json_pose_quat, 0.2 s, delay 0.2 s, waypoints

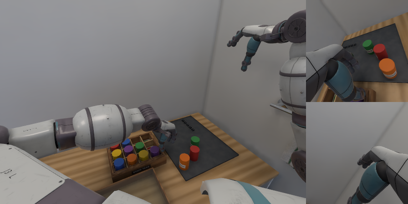R 788 99 539, 52 24 -82, 74 35 57, 119, tips 21 -14 152, 30 130 154, 6 130 155. L 594 368 121, 0 0 -100, -94 34 0, 56, tips 21 -19 153, 34 -96 155, 9 -96 155. Base. Camera 62 257 663, 83 28 -48, 30 -95 -3
{"right": {"position": [0.788, 0.099, 0.539], "rotation": [0.163, 0.513, 0.804, 0.251], "gripper": 0.119, "thumb": [0.021, -0.014, 0.152], "index": [0.030, 0.130, 0.154], "middle": [0.006, 0.130, 0.155]}, "left": {"position": [0.594, 0.368, 0.121], "rotation": [0.002, -0.573, 0.820, 0.000], "gripper": 0.056, "thumb": [0.021, -0.019, 0.153], "index": [0.034, -0.096, 0.155], "middle": [0.009, -0.096, 0.155]}, "base": [0.000, 0.000, 0.000]}

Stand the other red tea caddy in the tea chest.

{"right": {"rotation": [0.158, 0.516, 0.805, 0.247]}, "left": {"position": [0.619, 0.295, 0.123], "rotation": [0.001, -0.432, 0.902, 0.001]}, "base": [0.000, 0.000, -0.001]}
